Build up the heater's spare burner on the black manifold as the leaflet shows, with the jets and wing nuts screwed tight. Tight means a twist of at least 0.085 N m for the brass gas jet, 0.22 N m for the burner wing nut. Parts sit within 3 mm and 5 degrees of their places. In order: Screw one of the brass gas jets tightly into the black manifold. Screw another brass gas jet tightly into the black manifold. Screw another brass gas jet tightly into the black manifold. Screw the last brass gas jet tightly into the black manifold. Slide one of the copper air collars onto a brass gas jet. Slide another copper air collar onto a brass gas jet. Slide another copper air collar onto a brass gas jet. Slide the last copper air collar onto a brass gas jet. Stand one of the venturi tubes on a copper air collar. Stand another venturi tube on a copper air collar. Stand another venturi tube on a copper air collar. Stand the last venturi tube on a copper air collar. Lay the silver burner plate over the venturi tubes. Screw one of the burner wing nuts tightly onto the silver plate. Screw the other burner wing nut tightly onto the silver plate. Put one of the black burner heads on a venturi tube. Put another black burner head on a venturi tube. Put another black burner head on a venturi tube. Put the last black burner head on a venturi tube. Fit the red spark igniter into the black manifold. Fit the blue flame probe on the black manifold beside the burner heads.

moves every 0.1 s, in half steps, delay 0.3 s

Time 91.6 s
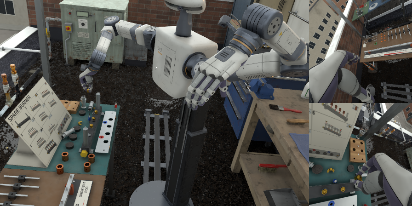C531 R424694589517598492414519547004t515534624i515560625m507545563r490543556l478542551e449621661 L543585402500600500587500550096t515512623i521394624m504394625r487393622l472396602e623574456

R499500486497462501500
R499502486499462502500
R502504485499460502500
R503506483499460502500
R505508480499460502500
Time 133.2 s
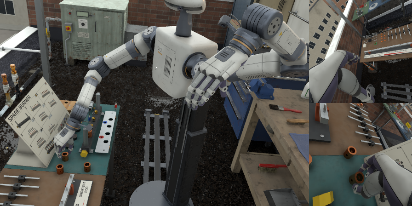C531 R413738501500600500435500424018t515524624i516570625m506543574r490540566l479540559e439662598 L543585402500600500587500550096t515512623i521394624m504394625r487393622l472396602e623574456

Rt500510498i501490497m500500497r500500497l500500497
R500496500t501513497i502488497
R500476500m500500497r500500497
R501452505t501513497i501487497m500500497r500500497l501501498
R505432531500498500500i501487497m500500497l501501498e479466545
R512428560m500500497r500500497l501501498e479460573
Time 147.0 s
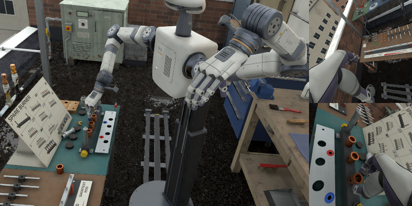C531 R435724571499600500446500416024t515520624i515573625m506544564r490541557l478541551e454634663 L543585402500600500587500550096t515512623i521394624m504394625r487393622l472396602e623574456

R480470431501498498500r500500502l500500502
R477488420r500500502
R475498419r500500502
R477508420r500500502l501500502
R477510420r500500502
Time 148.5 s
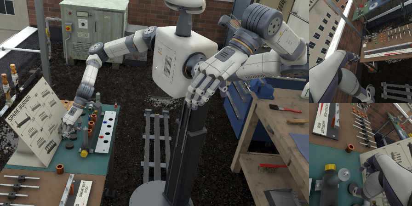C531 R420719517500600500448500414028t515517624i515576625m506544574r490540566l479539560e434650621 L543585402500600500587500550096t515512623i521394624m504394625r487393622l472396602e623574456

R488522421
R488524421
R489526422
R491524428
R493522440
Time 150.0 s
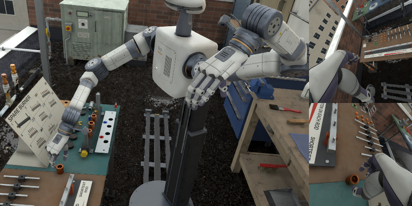C531 R414731480500600500450500414028t515517624i515576625m506544574r490540566l479539560e439656578 L543585402500600500587500550096t515512623i521394624m504394625r487393622l472396602e623574456

R498524499t500499500i500501500r500500501
R501518498t500499500
R500510500
hold
hold
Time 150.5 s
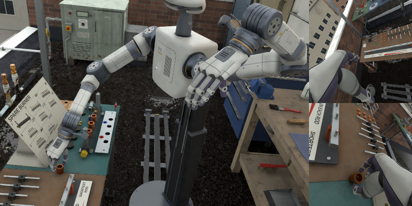C531 R414738480500600501450500414024t515520624i515574625m506544574r490540566l479539560e441659576 L543585402500600500587500550096t515512623i521394624m504394625r487393622l472396602e623574456

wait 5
Rt500511500i500489500
hold
Rt500501500i500499500r500500499
Rt501505499i501496499m500500499r500500498l500500499
Rt501510497i502490497m500500497r500500497l501500497
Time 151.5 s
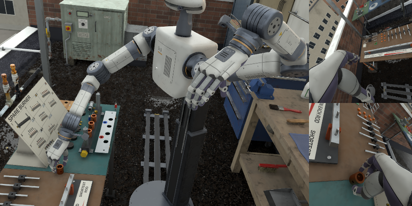C531 R413738480500600500450500414022t515521624i515573625m506544574r490540567l479539560e442660576 L543585402500600500587500550096t515512623i521394624m504394625r487393622l472396602e623574456

Rt501514497i502487497r500500497
R499486502m500500497r500500497l501501497
R500460504t501513497i501487497m500500497r500500497
R501442526500492500500m500500497r500500497l500500498
R509436561498480499500m500500497r500500497l500500498e457464584
R512442592500472500500m500500497l500500498e456456609
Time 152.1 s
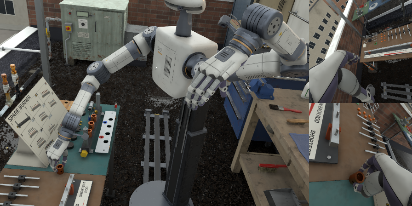C531 R413738480500600501450500414015t515526624i516568625m506544571r490540563l479539556e441659577 L543585402500600500587500550096t515512623i521394624m504394625r487393622l472396602e623574456

R514448605500468500500m500500497r500501497l500501498e465454614
R513456609501466498500
R515462610501464498500m500500497l500501498
R519468608501464498500m500501498r500501499
R521478611501464498500
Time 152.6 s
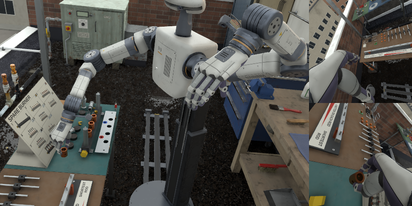C531 R415723496499600500466500406015t515526624i515568625m507544566r490540559l479540553e432650598 L543585402500600500587500550096t515512623i521394624m504394625r487393622l472396602e623574456

R522484614501464498500
R522490614501464498500r499501499l500501500
R522492614501464498500
R524488615501464498500
R523486612500464500500
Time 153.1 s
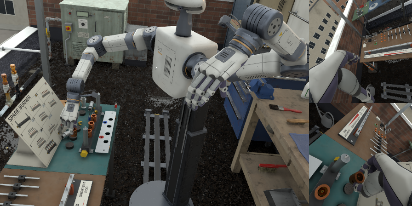C531 R420715525499600500497500400015t515526624i515568625m507545563r490542557l478541551e432640626 L543585401500600500587500550096t515512623i521394624m504394625r487393622l472396602e623574456

R523488612500464500500
R525494613501466498500
R526500616501466498500
R528510613501466498500
R529522606501466498500
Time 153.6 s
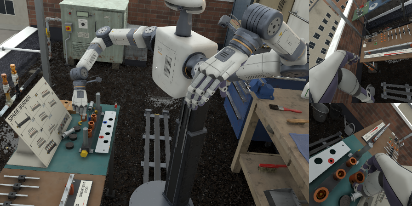C531 R426712555498600500528501404015t515526624i515568625m507545563r490542556l478542551e441633648 L543585402500600500587500550096t515512623i521394624m504394625r487393622l472396602e623574456

R525528593501470498500
R519526571501478498500
R512518544500486500500
R505508519
hold
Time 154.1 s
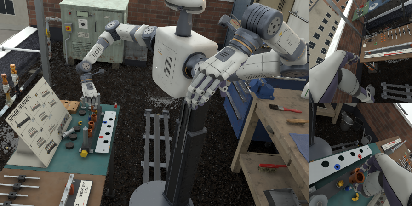C531 R433716583499600500555500416015t515526624i515568625m507545563r490542556l478542551e452627662 L543585402500600500587500550096t515512623i521394624m504394625r487393622l472396602e623574456

hold
hold
R500504500
R503508499
R503510499
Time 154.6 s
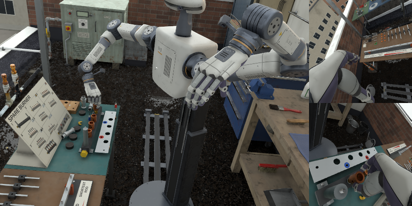C531 R435718588499600500560500420015t515526624i515568625m507545563r490542556l478542551e453627664 L543585402500600500587500550096t515512623i521394624m504394625r487393622l472396602e623574456

R500510500
R500510500e492498493
R500510500
R498510499
R500510500
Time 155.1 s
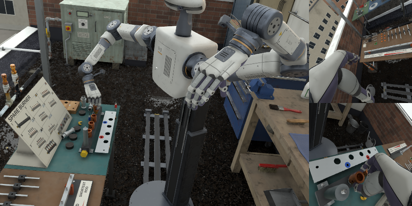C531 R435720588499600500560500420015t515526624i515568625m507545563r490542556l478542551e453627664 L543585402500600500587500550096t515512623i521394624m504394625r487393622l472396602e623574456

R500510500
R500510500
R500510500
R500510500
R500510500
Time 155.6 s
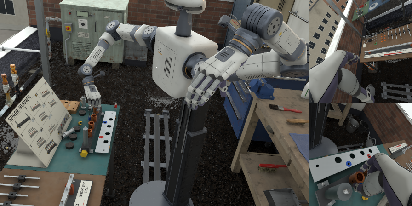C531 R435723588499600500560500420015t515526624i515568625m507545563r490542556l478542551e452628662 L543585402500600500587500550096t515512623i521394624m504394625r487393622l472396602e623574456

R500510500
R500508500
R500508500
hold
hold
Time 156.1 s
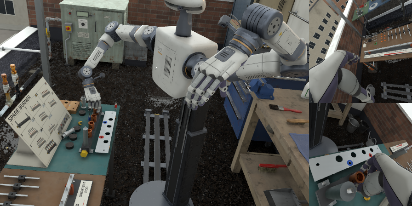C531 R435726588499600500560500420015t515526624i515568625m507545563r490542556l478542551e451629661 L543585402500600500587500550096t515512623i521394624m504394625r487393622l472396602e623574456

Rt500510498i501490498
Rt500503499i501497499
R500498500t500499500i500501500
R500492500t500497500i500503500
R500474500t500495500i500505500
R500458500500502500500t500493500i500506500m500499505r500500503l501498502
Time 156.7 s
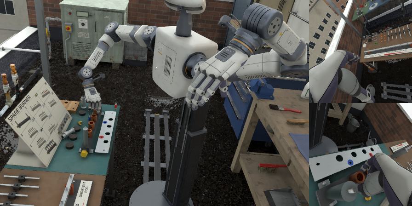C531 R435727588499600500560500420016t515526624i515568625m507545563r490542556l478542551e451630661 L543585402500600500587500550096t515512623i521394624m504394625r487393622l472396602e623574456

R496458495503514499500t500495500i500504500m500498507r500499504l500499503
R491470488505530496500m500499507r500500505l501498505
R487482483505538496500m500500506r500500504l500499503
R484492484505540496500r500500503
R486496485505538496500r500500502l500500502
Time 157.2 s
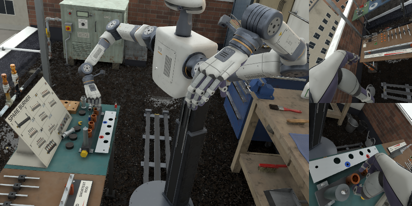C531 R434720588499600501557501418025t515519624i515575625m507543567r490542559l478541553e453626663 L543585402500600500587500550096t515512623i521394624m504394625r487393622l472396602e623574456

R486498485505540496500m500500501r500500502
R486500485505540496500
R487500486503540495500l501500502
R488502484503538495500r500499501
R486502485503540495500
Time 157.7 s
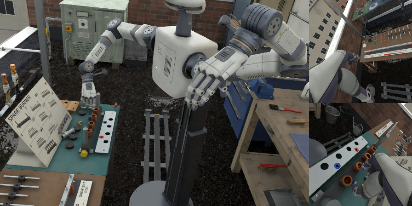C531 R431717584504600505525503403026t515518624i515575625m507543573r490542564l478540557e453625664 L543585402500600500587500550096t515512623i521394624m504394625r487393622l472396602e623574456

R486502485503540495500r500499501
R486502485502540492500
R488504484502538492500
R486504485501538494500
R486504485500540493500
